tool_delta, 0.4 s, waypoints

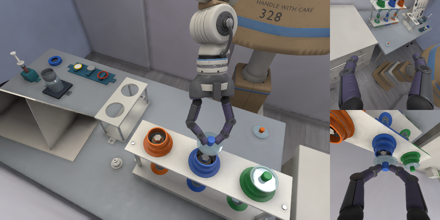R 97 394 210, 4 82 -57, 100 0 8, 13, tips 0 -14 145, 0 16 146. L 712 330 411, -76 61 -20, -50 -36 79, 126, tips 0 75 146, 0 -74 147. Base. Camera 688, -1 80 59, 100 2 0

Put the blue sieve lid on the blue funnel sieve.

R496495520501499501487t500507497i500489496 L500501500500500500500 B500500500
